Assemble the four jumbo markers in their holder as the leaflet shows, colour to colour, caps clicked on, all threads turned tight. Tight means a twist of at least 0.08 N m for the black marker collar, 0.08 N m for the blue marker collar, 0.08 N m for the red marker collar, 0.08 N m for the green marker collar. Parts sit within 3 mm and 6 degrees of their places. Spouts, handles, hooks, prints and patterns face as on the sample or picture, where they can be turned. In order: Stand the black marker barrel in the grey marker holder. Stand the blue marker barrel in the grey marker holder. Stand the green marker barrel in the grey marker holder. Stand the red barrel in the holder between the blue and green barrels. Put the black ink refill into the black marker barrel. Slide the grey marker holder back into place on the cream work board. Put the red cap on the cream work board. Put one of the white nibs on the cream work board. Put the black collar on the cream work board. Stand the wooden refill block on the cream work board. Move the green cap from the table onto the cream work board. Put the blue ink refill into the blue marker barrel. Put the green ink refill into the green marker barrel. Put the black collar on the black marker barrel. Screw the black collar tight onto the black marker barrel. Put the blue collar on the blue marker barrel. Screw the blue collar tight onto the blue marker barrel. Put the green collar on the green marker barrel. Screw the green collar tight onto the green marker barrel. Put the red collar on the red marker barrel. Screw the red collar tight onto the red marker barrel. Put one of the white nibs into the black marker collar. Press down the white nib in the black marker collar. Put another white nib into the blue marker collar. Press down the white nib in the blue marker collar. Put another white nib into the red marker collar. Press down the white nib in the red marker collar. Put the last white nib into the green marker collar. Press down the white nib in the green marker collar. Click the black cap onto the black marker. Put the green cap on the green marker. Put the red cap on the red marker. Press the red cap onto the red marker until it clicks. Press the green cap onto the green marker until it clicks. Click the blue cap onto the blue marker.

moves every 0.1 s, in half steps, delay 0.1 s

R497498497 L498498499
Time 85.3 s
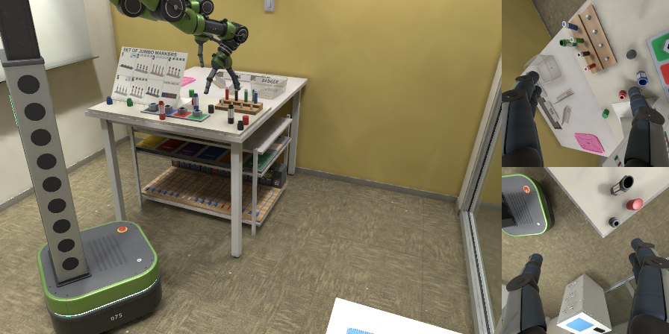C527 R470614667500600500585500553126t500425646i512574647m488574647e426529620 L455597752541588525425548454126t500575645i512426647m488426647e371534700

B502499501
B506496503
L499498498 B512491505
B519487508
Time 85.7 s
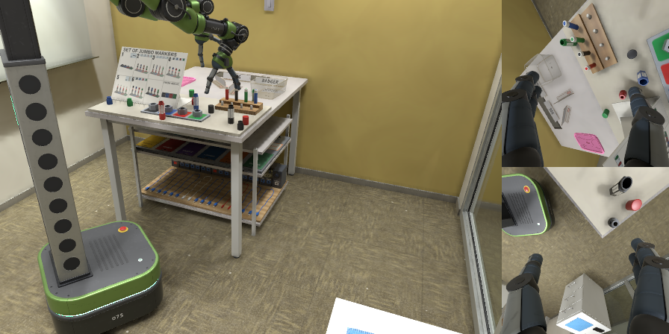C527 R471614668500600500585500553126t500425646i512574647m488574647e427529621 L455597753541588525426548453126t500575645i512426647m488426647e372534701

B525483511
R505500496 B530479513
B535476515
B540473517
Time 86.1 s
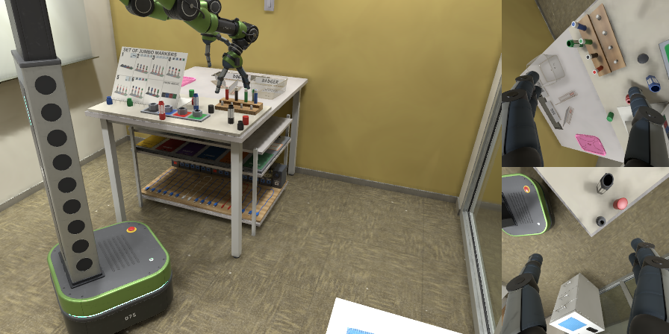C527 R483614672500600500583500556126t500425646i512574647m488574647e439528623 L465597756540588527427548451126t500575645i512426647m488426647e382534701

B544471519
B547469520
B549467522
B551466522
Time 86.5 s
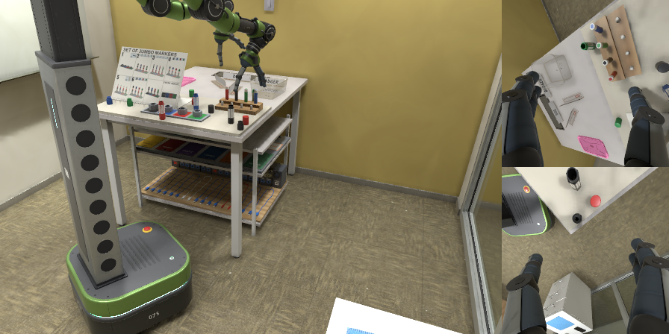C527 R502614680500600500580500561126t500425646i512574647m488574647e460529629 L479597763538588529430548447126t500575645i512426647m488426647e398534704

B552465523
B552465522
B551466522
B550467522
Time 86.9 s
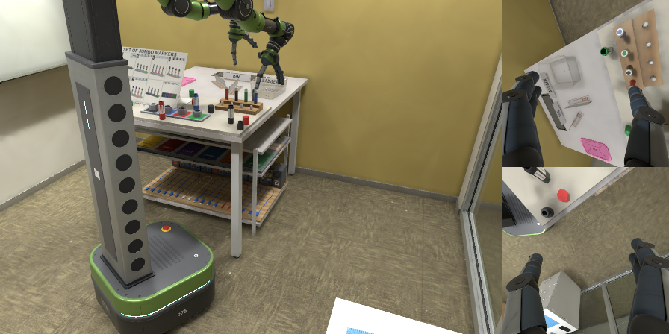C527 R524614691500600500575500566126t500425646i512574647m488574647e485529637 L495597772536588531434548442126t500575645i512426647m488426647e418534707

B548468521
B545470519
B541472518
B536475516
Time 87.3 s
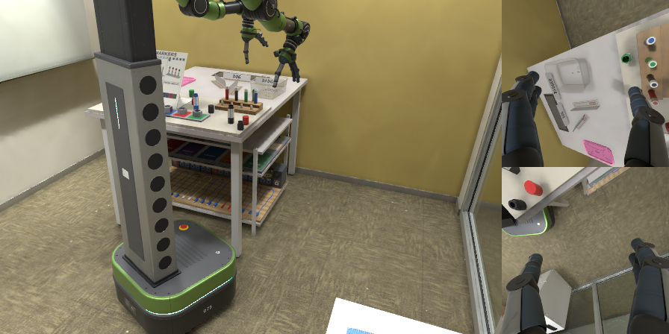C527 R543614702500600500571500570126t500425646i512574647m488574647e507529645 L509597782534588534437548438126t500575645i512426647m488426647e437534712

B531478514
B526482511
B521486509
B515490507
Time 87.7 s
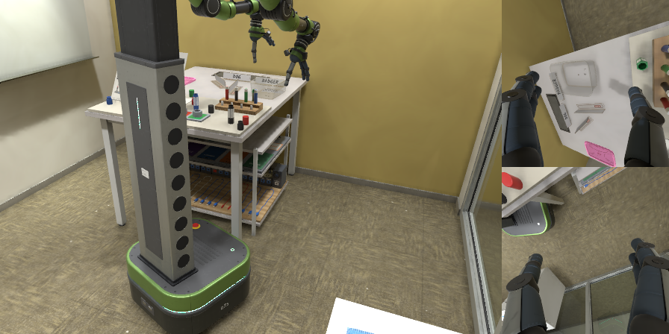C527 R555614710500600500568500573126t500425646i512574647m488574647e522530652 L518597788533588535440548436126t500575645i512426647m488426647e449535716

B509494504
hold
hold
hold
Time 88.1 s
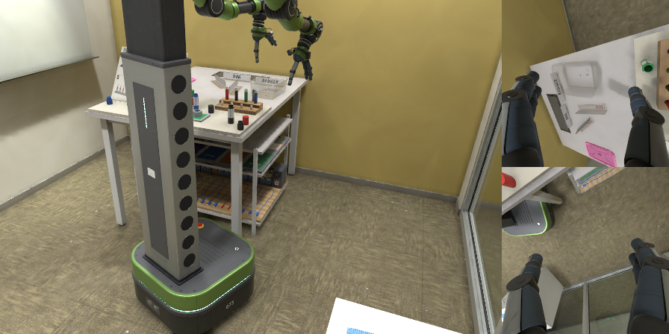C527 R558614712500600500568500574126t500425646i512574647m488574647e527530654 L520597790532588535441548435126t500575645i512426647m488426647e453535717

hold
hold
hold
hold
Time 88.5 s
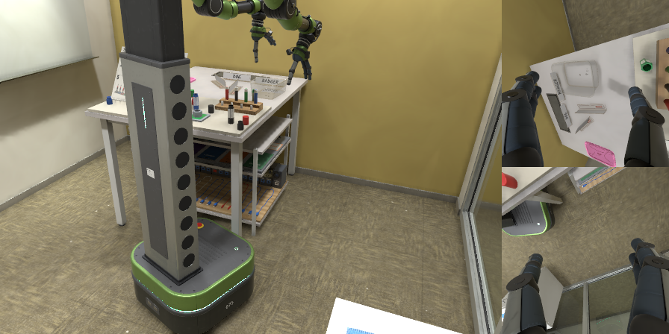C527 R557614712500600500568500574126t500425646i512574647m488574647e527529655 L519597789532588535441548435126t500575645i512426647m488426647e453534717

hold
hold
hold
L496496485501492498500t500493500i500507500m500507500
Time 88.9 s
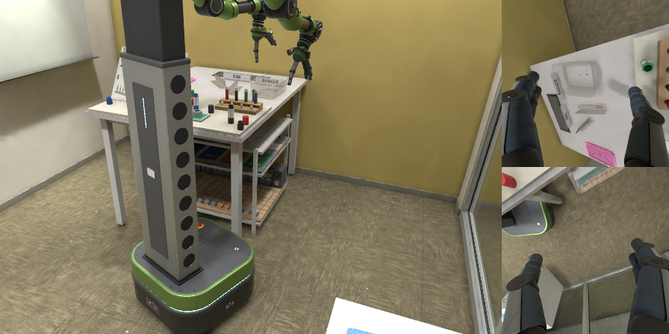C527 R558614712500600500568500574126t500425646i512574647m488574647e527529655 L520597790532588535441548435126t500575645i512426647m488426647e453534717

L495496468503484495500t500488500i500512500m500512500
L488498441503472495500t500488500i500512500m500512500
L481500416500464494500t500489500i500511500m500511500
L471506394494458493500t500489500i500511500m500511500
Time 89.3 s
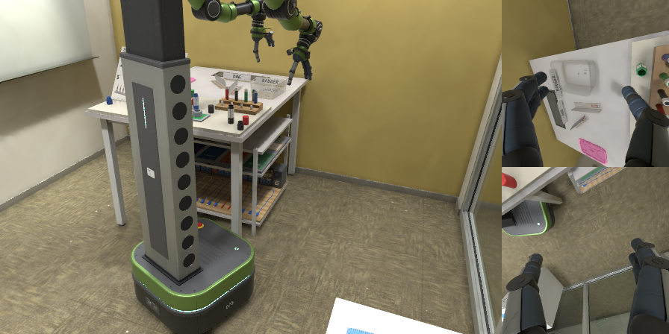C527 R557614712500600500568500574126t500425646i512574647m488574647e527529655 L518597784530587539448550430109t500564646i512438647m488438647e451538713

L466510383490454492500t500489500i500511500m500511500
L462516378486454494500t500489500i500511500m500511500
L459522374484454494500t500489500i500511500m500511500
L455526373480454495500t500489500i500511500m500511500
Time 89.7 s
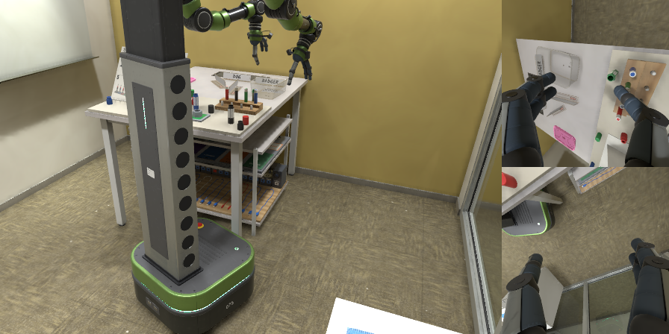C527 R557614712500600500568500574126t500425646i512574647m488574647e527529655 L513599766523588542470547417084t500551646i512450647m488450647e442548700

L452530372476456496500t500489500i500511500m500511500
L449532373475458499500t500489500i500512500m500512500
L446536372473460501500t500497500i500502500m500502500
L440538373472460504500t500484497i500512498m500512498
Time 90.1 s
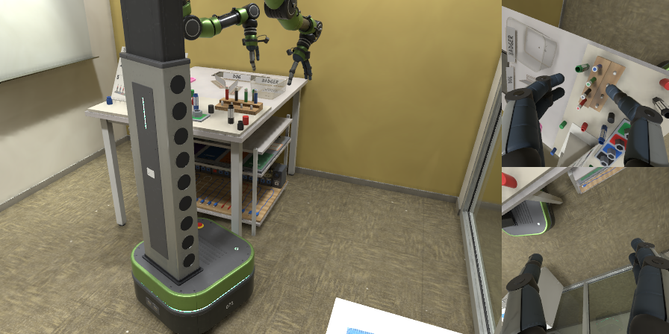C527 R557614712500600500568500574126t500425646i512574647m488574647e527529655 L504604745515592535493536407058t500538646i512463647m488463647e432555688

L438540374472462504500t500498500i500501500m500501500
L436544379472462504500t500484497i500513498m500513498
L434548381472464505500t500503501i500500501m500500501
L435556385472464505500
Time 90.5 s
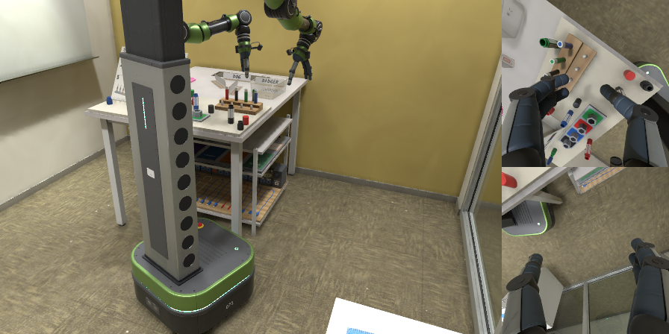C527 R557614712500600500568500574126t500425646i512574647m488574647e527529655 L494611725506597523514522403041t500528645i512470646m488470646e420558678

L436562389472464505500
L442574402474462503500i500498500m500498500
L449580419475462501500t500501500
L464576444481468499500
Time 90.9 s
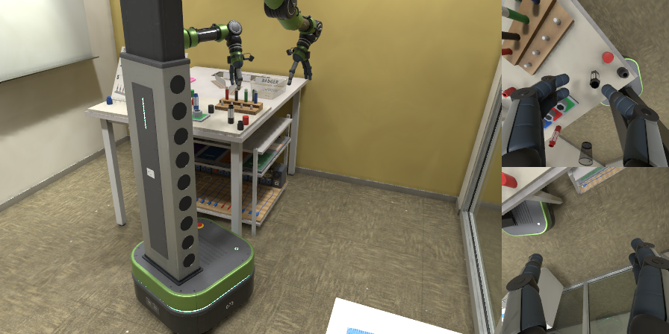C527 R557614712500600500568500574126t500425646i512574647m488574647e527529655 L483622707500600508533508406048t500533646i512468647m488468647e409559669

L476566465485476500500
R499498498 L487542483491486498500
L494522493
hold
